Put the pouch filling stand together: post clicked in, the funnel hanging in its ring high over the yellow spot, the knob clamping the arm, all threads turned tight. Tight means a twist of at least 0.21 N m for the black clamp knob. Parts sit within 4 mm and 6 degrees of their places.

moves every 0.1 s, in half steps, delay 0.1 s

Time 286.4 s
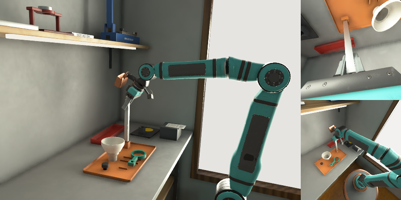C511 R467567551449584516469500405020

R545418573500506500500
R557434592502506501500
R564452607502506501500
R568466616502508501500
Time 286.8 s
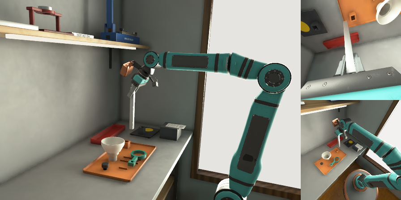C511 R474554563449584517467499406020

R568480620501508498500
R565494623501508498500
R558510624503508499500
R549526619503508499500
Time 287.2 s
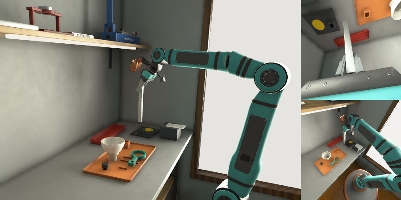C511 R485550582450584519464499407020

R534540603503508499500
R520548583501506498500
R505548554
R497540530500502500500
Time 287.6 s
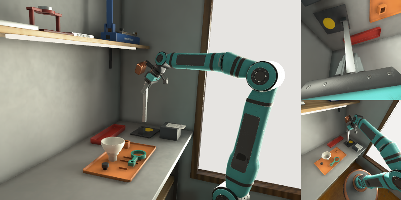C511 R490556599451584521460500408020

R494528513
R494518504
hold
hold
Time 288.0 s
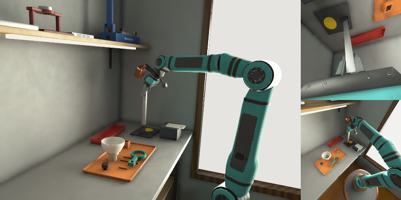C511 R489561602451584522460500408020

hold
hold
hold
hold
R499500497
hold
hold
R499500497
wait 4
R499502497
R495504497
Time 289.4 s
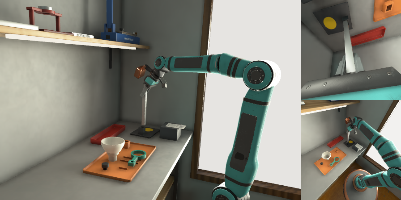C511 R489561602451584522460500408020

R492508498
R489510499
R491512500500498500500
R491512500
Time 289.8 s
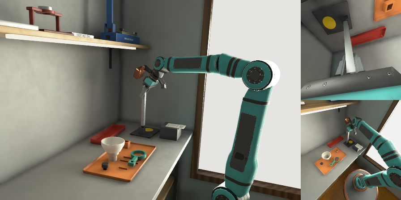C511 R488563602451584522460500408020

R491512500
R494512499
R497512496
R500512496
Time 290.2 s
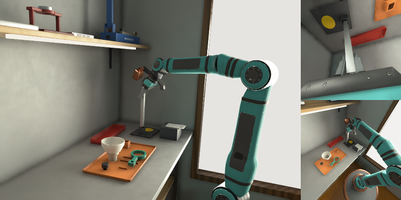C511 R486565603450584521461500408020

R500514496
R499514497
R499514497
R499516497
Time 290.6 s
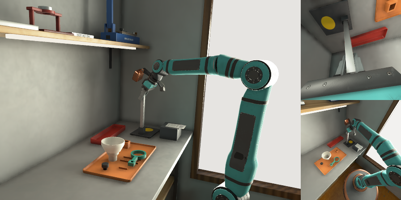C511 R486567603451584521461500408020

R499516497
R499516497
R500516496
R500516496
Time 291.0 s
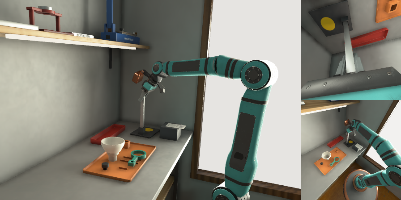C511 R486569603451584521460500408020

R500514496
R499514497
R499514497
R501516498
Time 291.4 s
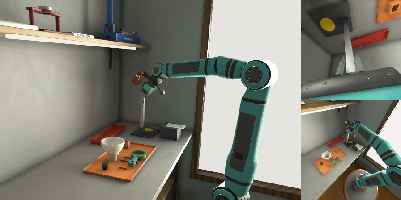C511 R486572603451584521460500408020

R502516496
R500516496
R500516496
R499514497
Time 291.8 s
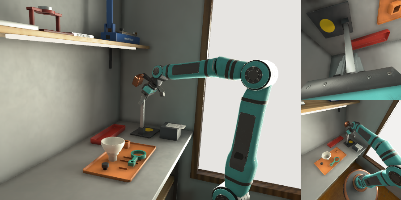C511 R486574603451584521461500408020

R499514497
R499514497
R499516497
R500516496
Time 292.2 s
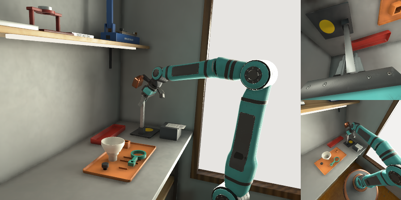C511 R486576603451584521460500408020

R499520497
R499522497
hold
R497516496
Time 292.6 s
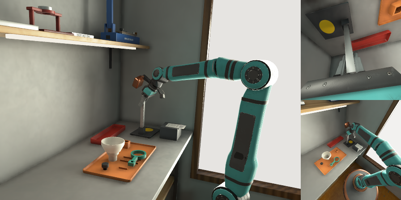C511 R487577603450584521460500408020

R497512496
R497506496
R497502496
R497496496
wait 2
R500496496
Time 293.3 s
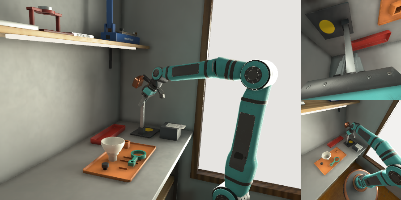C511 R486577603451584521460500408020

hold
hold
R500500496
hold
hold
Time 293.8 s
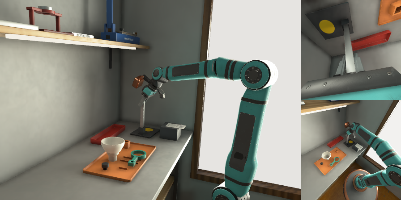C511 R487577603450584521460500408020

R499500497
R499500497500500500520
hold
hold
hold
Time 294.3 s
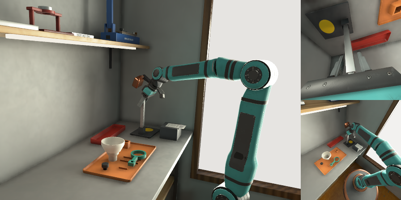C511 R486576603450584521460500408040

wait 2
R511482492501500498506
R520462485
R538432472
R550416457502498501540
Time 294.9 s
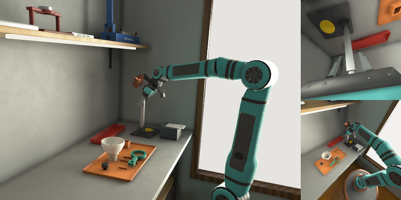C511 R488574602451584521460500408046

R552430425502496501540
R543460394500496500532
R528498369501494498500
R515522359
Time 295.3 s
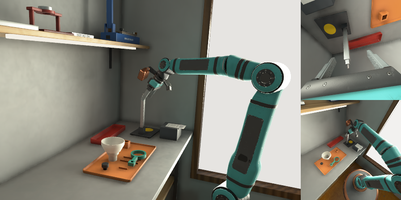C511 R495563592450584521462500408099

R507540357501494498500
R500550358498494499500
R497558360498494499500
R491564362
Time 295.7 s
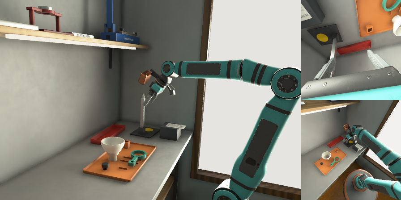C511 R497568570450584520464501407099

R490568364500494500500
R488570365
R488572365500494500500
R486572364
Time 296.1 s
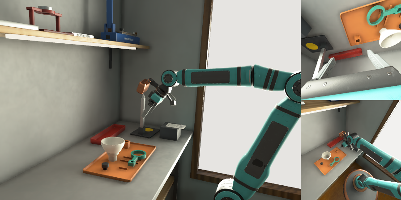C511 R496578549450585519467502406099

R486574364498494499500
R486574364
R488574365498494499500
R487572367498494499500
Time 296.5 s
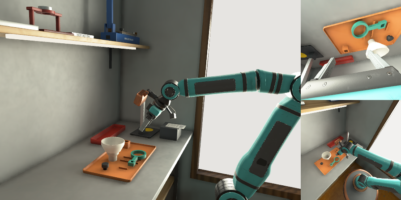C511 R494589528450585518469502405099

R488566374
R489562386498494499500
R491548409
R494536435
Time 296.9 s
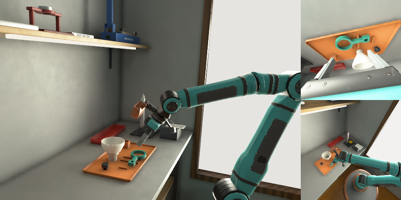C511 R492600508450585517471502404099

R495522460
R496514476
hold
hold
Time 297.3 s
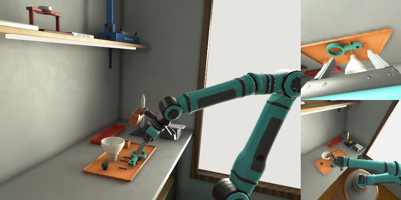C511 R492604500450585516472502404099

hold
hold
R494516499
R483532503
R473552505
